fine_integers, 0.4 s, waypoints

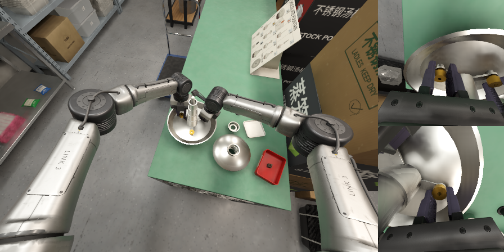R 578 -55 90, 10 16 -98, 86 -51 0, 22. L 594 63 90, -20 0 -98, -1 -100 0, 22. Base. Camera 221 4 715, 43 3 -90, 6 -100 0
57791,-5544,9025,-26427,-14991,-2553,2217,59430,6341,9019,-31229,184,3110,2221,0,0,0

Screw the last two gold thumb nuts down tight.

57815,-5522,9033,-26427,-15009,-2524,3317,59427,6343,9023,-31229,236,3056,3321,-3,-10,-5
